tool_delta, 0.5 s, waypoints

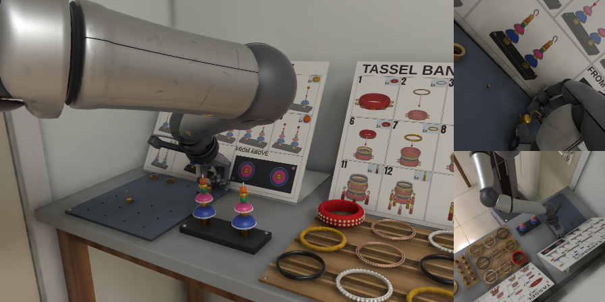R -47 339 810, -9 99 5, 55 0 84, 10, tips 14 23 90, 15 55 91, 6 36 62, -8 34 55. Base. Camera 1143, -1 29 96, 100 3 0

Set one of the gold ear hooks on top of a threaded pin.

R500500500500500500490t500505500i500490500m500500500r500500500 B500500500
